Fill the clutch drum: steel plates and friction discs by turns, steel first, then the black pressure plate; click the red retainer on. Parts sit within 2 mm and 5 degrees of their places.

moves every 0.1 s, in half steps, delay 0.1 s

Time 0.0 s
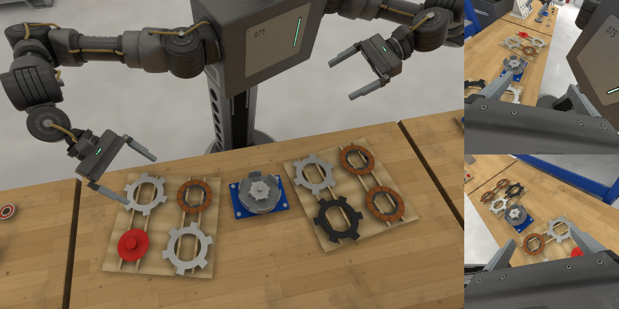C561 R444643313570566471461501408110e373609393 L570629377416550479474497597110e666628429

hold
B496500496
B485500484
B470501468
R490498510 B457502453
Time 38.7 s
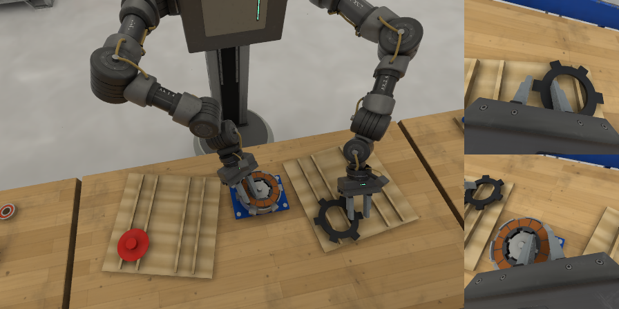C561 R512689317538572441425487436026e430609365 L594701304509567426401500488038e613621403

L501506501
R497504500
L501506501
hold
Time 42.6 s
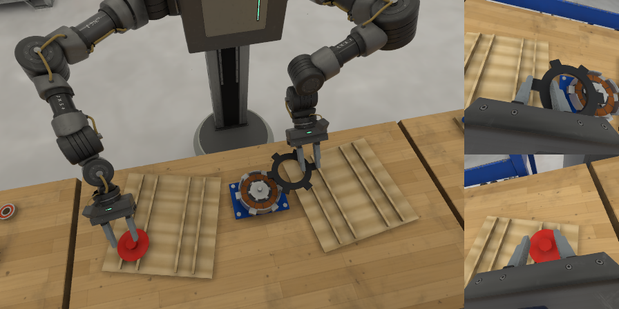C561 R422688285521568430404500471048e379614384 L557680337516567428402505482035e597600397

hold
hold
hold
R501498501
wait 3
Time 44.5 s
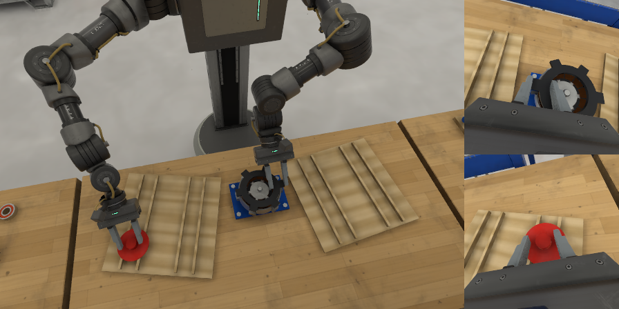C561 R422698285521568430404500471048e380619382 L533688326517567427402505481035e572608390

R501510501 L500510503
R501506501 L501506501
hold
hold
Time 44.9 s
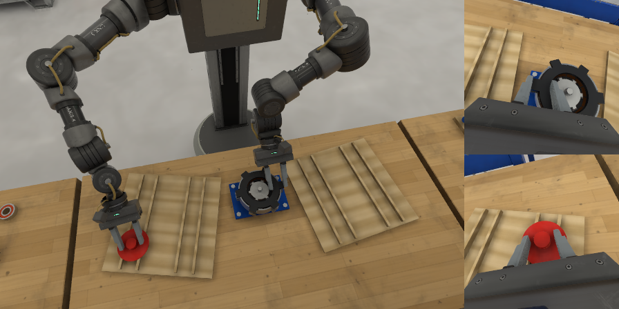C561 R422700285521568430404500471048e381621382 L533690326517567427402505481035e572610389

L499498501
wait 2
R500498500500500500460 L501498501500500500510
R500498500500500500460 L501498501500500500508
R500498500500500500460
R500500503500500500460 L499498501
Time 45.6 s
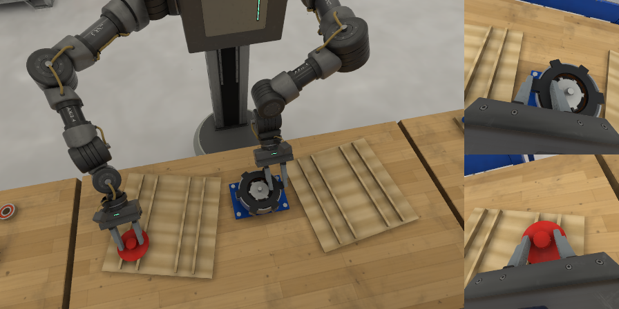C561 R421700285521568430404500471047e381621382 L533691326517567428402505481038e571611389

R501500501500500500468
hold
R504488501 L504490501
R513466507 L508472503
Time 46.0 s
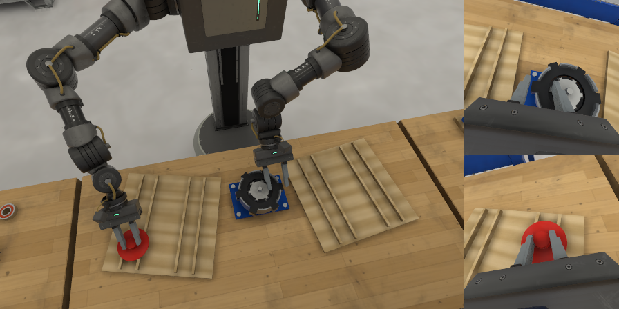C561 R421700285521568430404500471031e381621382 L532690326517567427402505481043e571611389

R532442519500496500500 L523450509
R560430536500490500500 L544438516500502500500
R586436551501484501500e500456500 L563438525501506501500
R601448558501482501500e509462494 L577446528503510503500
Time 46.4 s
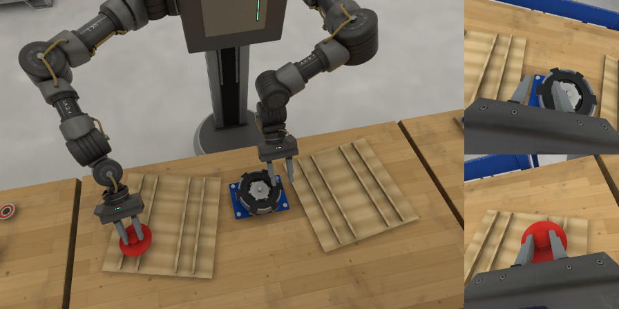C561 R427692289523568430405500469031e379615383 L536682328517567427402505482043e577605391

R607460561501482501500e516468490 L583456528503510503500
R607472561501482499500e518474490 L583464528503512503500
R607476561501480499500 L582468529504512501500
R605480562500480500500 L584470532504512501500
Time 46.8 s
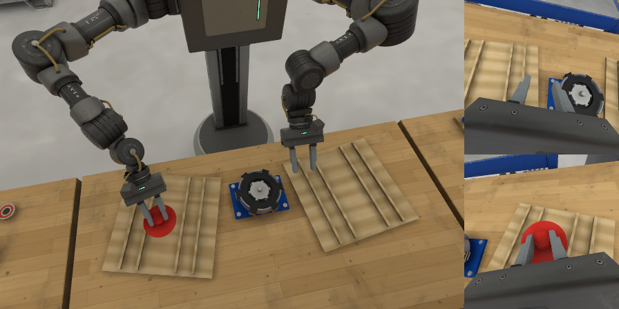C561 R448683300531569434409500458031e381609382 L552673333511568428401503489043e597597398

R608484565500480500500 L586476534503512503500
R608488562499482499500 L587478532503512503500e608494576
R610492564500482500500 L590482532503512503500e604500583
R610494564500480500500 L589482531501512501500e598506589
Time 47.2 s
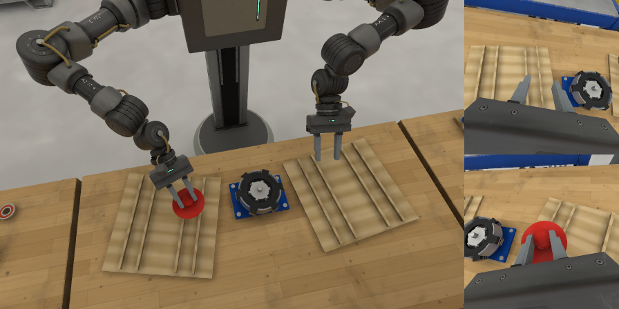C561 R468680312539568438416500446031e388606378 L569668339504570428400502497043e619595411

R600494559499482499500 L587484532501512501500e592512594
R583496550499486499500 L587484532501512501500
R562500537499490499500 L579486529501512501500
R541502525 L562488523500510503500
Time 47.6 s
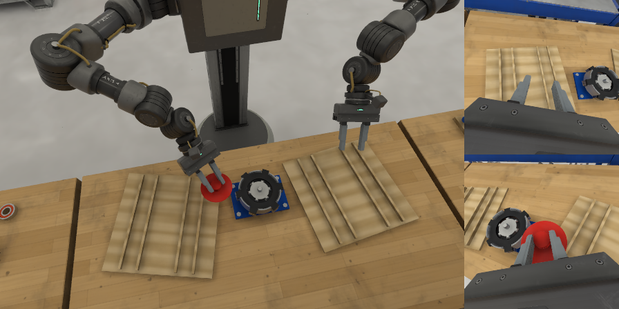C561 R488679324546568443422500437031e398605373 L586665345497571429400501505043e637596428

R521500513501498499500e523494492 L539494515
L517498506501502501500
hold
hold
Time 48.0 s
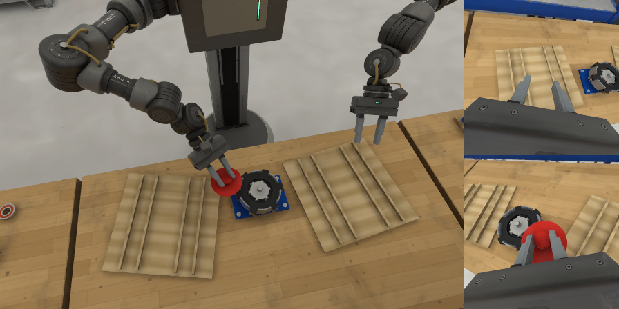C561 R494679327548568444424500435031e403604371 L595663349493571430401500510043e645599439

R500500500
R506500500
R530500496 L501500501
R557500492
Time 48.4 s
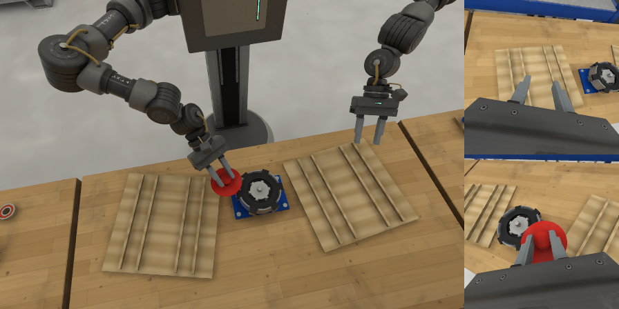C561 R494679327548568444424500435031e403604371 L595663349493571430401500510043e645599439

R585502490
R596504490
R592510491e592506483
R575514491
